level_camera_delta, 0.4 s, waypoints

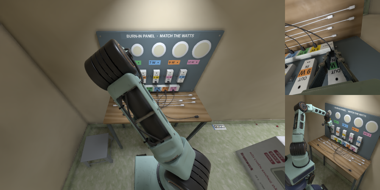R -105 501 635, -1 94 35, -100 0 -2, 16. Base. Camera 683, 0 72 69, 100 0 0

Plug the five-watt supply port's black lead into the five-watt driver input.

R500500498503500500492 B500500500
